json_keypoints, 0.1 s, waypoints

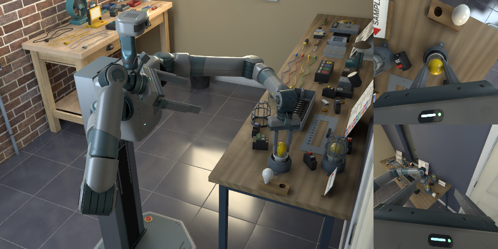R 422 -247 557, 62 65 -43, 62 -75 -23, 128. L 653 210 94, 0 1 -100, -89 -46 0, 45. Base. Camera 883 -1273 1155, -36 77 -53, 92 40 -4
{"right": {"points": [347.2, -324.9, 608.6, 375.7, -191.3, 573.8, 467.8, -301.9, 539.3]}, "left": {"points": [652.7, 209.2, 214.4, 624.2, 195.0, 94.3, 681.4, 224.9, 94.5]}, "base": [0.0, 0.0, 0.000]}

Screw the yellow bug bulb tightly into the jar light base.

{"right": {"points": [347.4, -325.4, 608.4, 376.0, -191.8, 573.5, 468.1, -302.4, 539.1]}, "left": {"points": [652.6, 207.8, 214.0, 629.7, 222.7, 94.0, 676.5, 193.5, 94.1]}, "base": [-0.1, -0.2, 0.000]}
